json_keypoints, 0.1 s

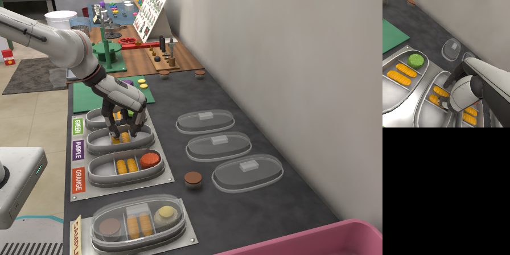R 481 98 39, -10 -3 -100, 96 28 -10, 15, tips 21 41 177, 22 91 178, 10 63 95, -14 60 84, -31 57 76. Base. Camera 666 -704 563, 1 84 -54, 100 -1 1
{"arm": {"points": [492.9, 101.4, 158.0, 464.7, 93.3, 40.4, 498.3, 103.0, 36.9], "thumb": [21.3, 40.8, 176.8], "index": [21.8, 91.5, 178.3], "middle": [9.7, 63.0, 94.8], "ring": [-13.9, 59.6, 83.7], "little": [-30.8, 57.2, 75.6]}, "base": [0.0, 0.0, 0.000]}

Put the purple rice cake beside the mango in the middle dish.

{"arm": {"points": [492.9, 101.4, 158.1, 464.3, 93.2, 40.4, 498.7, 103.2, 36.9], "thumb": [21.5, 39.4, 176.8], "index": [21.4, 92.4, 178.3], "middle": [8.7, 62.0, 103.8], "ring": [-14.9, 60.2, 87.8], "little": [-29.9, 56.4, 82.0]}, "base": [-0.1, 0.1, 0.000]}
